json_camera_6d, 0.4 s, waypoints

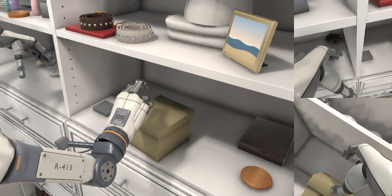R -22 21 644, 35 -3 93, 17 -98 -10, 80, tips 15 -1 124, 24 94 125, 6 94 125, -10 40 67, -21 40 60. L -344 -96 800, 42 88 24, -49 44 -75, 96, tips 15 12 123, 21 -106 124, 4 -106 125, -13 -107 122, -28 -104 102. Camera 481, 0 -88 -48
{"right": {"position": [-0.022, 0.021, 0.644], "rotation": [-0.920, -0.192, 0.341, 0.168, -0.981, -0.099], "gripper": 0.080, "thumb": [0.015, -0.001, 0.124], "index": [0.024, 0.094, 0.125], "middle": [0.006, 0.094, 0.125], "ring": [-0.010, 0.040, 0.067], "little": [-0.021, 0.040, 0.060]}, "left": {"position": [-0.344, -0.096, 0.800], "rotation": [0.762, -0.199, -0.617, -0.493, 0.439, -0.751], "gripper": 0.096, "thumb": [0.015, 0.012, 0.123], "index": [0.021, -0.106, 0.124], "middle": [0.004, -0.106, 0.125], "ring": [-0.013, -0.107, 0.122], "little": [-0.028, -0.104, 0.102]}}

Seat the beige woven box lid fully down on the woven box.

{"right": {"position": [0.001, -0.004, 0.661], "rotation": [-0.919, -0.196, 0.341, 0.209, -0.978, 0.001], "gripper": 0.080, "thumb": [0.015, -0.001, 0.124], "index": [0.024, 0.094, 0.125], "middle": [0.006, 0.094, 0.125], "ring": [-0.010, 0.040, 0.066], "little": [-0.021, 0.040, 0.059]}, "left": {"position": [-0.343, -0.096, 0.800], "rotation": [0.761, -0.199, -0.617, -0.493, 0.440, -0.750], "gripper": 0.096, "thumb": [0.015, 0.012, 0.123], "index": [0.021, -0.106, 0.124], "middle": [0.004, -0.106, 0.125], "ring": [-0.013, -0.107, 0.122], "little": [-0.028, -0.104, 0.102]}}
